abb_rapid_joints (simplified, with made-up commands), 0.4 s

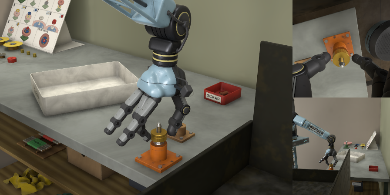R joints 44 63 53 87 -54 63 -157, 778 -153 89, -8 0 -100, -100 -2 7, 49, tips 0 -37 176, 30 123 159, 0 35 178, -30 125 156. Torso joints 594. Camera 278 -994 603, 44 80 -40, 87 -49 -1
MoveAbsJ [43.7,63.4,52.8,87.4,-54.4,62.6,-157.2], v10, fine, tool0;
g_MoveTo 49.4;
Set_thumb [0.0,-37.2,175.8];
Set_index [30.3,122.7,158.8];
Set_middle [0.0,35.5,177.5];
Set_ring [-30.3,125.2,156.4];
Set_torso [594.3];

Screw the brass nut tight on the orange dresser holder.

MoveAbsJ [43.6,63.4,52.8,87.4,-54.3,62.6,-156.9], v10, fine, tool0;
g_MoveTo 42.2;
Set_thumb [0.0,-32.2,175.8];
Set_index [30.3,125.2,156.4];
Set_middle [0.0,31.4,177.5];
Set_ring [-30.3,125.7,156.4];
